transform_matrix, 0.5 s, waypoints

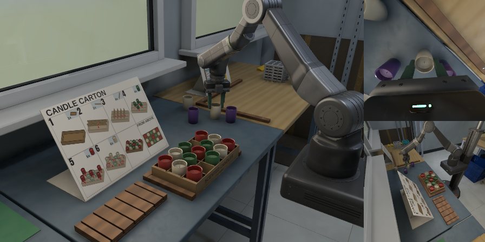R 627 -270 66, 0 0 -100, -69 -72 0, 49. Base. Camera -53 966 625, 53 -74 -41, -81 -58 1
matrix: 0.720 -0.694 -0.001 0.627 -0.694 -0.720 -0.001 -0.270 0.000 0.001 -1.000 0.066; gripper: 0.049
base: 0.000 0.000 0.000

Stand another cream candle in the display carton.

matrix: 0.720 -0.694 0.000 0.619 -0.694 -0.720 -0.002 -0.243 0.002 0.001 -1.000 0.145; gripper: 0.040
